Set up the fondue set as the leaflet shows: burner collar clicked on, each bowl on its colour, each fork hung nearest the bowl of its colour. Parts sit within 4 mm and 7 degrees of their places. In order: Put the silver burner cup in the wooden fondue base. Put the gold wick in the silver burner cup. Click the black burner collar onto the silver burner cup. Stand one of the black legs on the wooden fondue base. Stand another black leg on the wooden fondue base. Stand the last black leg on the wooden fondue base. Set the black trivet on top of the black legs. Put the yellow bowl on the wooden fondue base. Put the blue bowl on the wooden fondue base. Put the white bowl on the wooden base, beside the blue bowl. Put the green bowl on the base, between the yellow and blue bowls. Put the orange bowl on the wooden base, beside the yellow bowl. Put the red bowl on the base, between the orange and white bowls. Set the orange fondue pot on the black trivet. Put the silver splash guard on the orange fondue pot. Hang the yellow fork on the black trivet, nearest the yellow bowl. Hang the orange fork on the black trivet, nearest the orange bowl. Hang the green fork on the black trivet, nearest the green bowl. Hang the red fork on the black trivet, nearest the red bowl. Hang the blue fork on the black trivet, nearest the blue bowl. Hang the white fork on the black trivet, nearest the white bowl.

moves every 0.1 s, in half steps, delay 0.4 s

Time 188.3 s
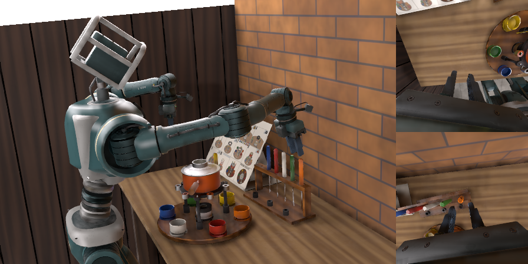C514 R577629661525596512545500410030e520578593 L463625739500600500500500400025e394585766

R505512505
R510524510
R513540511
R514546509500498500500
R512536506
R505518503500500500470
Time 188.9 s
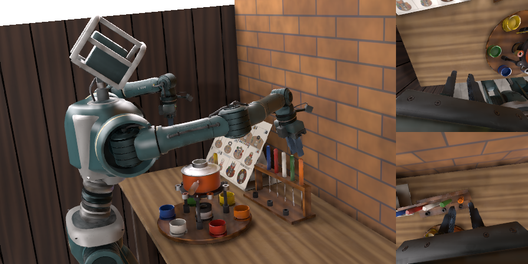C514 R578631661525596512545500410030e519580595 L463625739500600500500500400025e394584766

R502508502
R502506500
hold
R500502500
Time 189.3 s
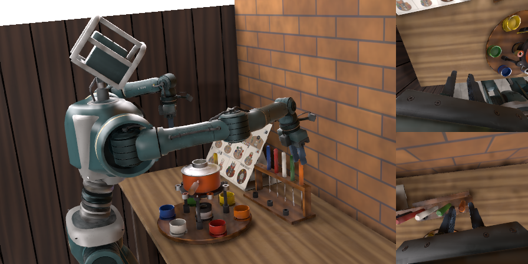C514 R580639663524596513545500411030e519584598 L463625739500600500500500400025e394584766

hold
hold
hold
R500484500
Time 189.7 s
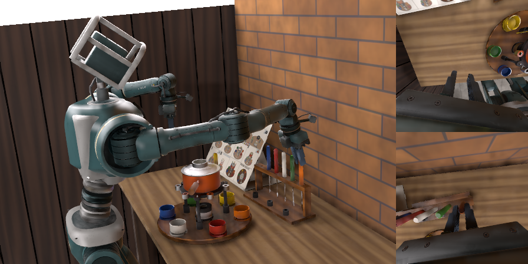C514 R580639663524596513545500411014e519584599 L463625739500600500500500400025e394584766

R500464500
R500438500
R500422500
R500414502
R500414502
R498416500
